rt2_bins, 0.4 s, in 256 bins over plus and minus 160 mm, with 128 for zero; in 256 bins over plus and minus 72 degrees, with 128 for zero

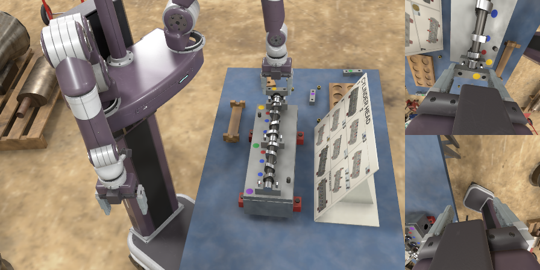R 283 -333 231, 1 0 -100, -79 -61 0, 94. L 318 341 205, 0 0 -100, -86 -50 0, 75. Base. Camera 1013 -668 1196, -53 48 -69, 75 65 -12

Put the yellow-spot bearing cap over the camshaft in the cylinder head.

0 128 128 128 128 128 128 0 128 128 120 128 128 129 80 128 128 128
